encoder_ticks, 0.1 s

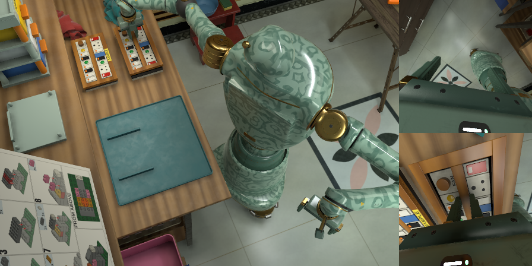R joints 118 124 -111 60 -124 96 29, 51 -776 831, 0 1 -100, -87 49 0, 20. L joints 60 93 -41 135 137 -117 83, 329 379 987, 0 0 -100, 0 -100 0, 110. Torso joints 271. Base. Camera 823 264 2214, -36 -29 -89, -64 77 1
3389,3460,784,2733,637,3139,2375,20,2734,3104,1586,3584,3612,713,2990,110,271,0,0,2048

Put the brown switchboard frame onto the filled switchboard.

3405,3460,763,2725,642,3124,2377,12,2734,3105,1586,3584,3612,713,2990,110,271,0,0,2048
